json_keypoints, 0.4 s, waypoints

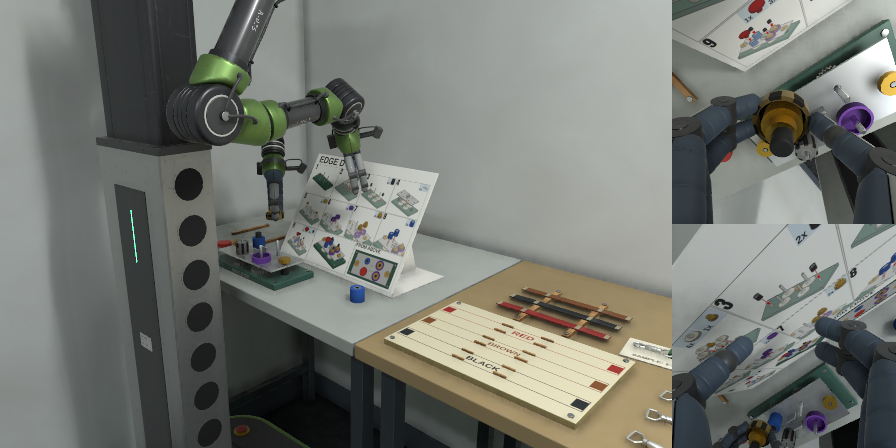R 319 -172 228, 29 -1 -96, -63 -76 -18, 51, tips 0 -35 145, 12 33 146, -12 33 147. L 220 20 138, 2 2 -100, -67 -74 -3, 38, tips 0 27 144, 12 -27 146, -12 -29 147. Base. Camera -686 -1025 500, 71 65 -28, 68 -74 -1
{"right": {"points": [284.1, -170.8, 342.8, 341.6, -145.5, 234.5, 297.2, -199.3, 221.6], "thumb": [0.0, -34.7, 145.2], "index": [11.5, 33.4, 146.5], "middle": [-11.5, 33.2, 146.7]}, "left": {"points": [216.8, 17.3, 258.4, 200.1, -1.6, 137.6, 239.1, 41.1, 139.4], "thumb": [0.0, 27.3, 144.0], "index": [11.5, -26.7, 146.2], "middle": [-11.5, -28.6, 146.6]}, "base": [0.0, 0.0, 0.000]}

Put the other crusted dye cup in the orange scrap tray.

{"right": {"points": [284.1, -170.8, 342.8, 341.7, -145.5, 234.5, 297.2, -199.5, 221.6], "thumb": [0.0, -34.4, 145.2], "index": [11.5, 33.5, 146.5], "middle": [-11.5, 32.6, 146.7]}, "left": {"points": [328.0, 133.2, 257.9, 319.4, 118.1, 137.2, 340.7, 156.7, 138.9], "thumb": [0.0, -8.5, 127.0], "index": [11.5, 3.9, 134.3], "middle": [-11.5, 4.6, 133.6]}, "base": [0.2, 0.1, 0.000]}
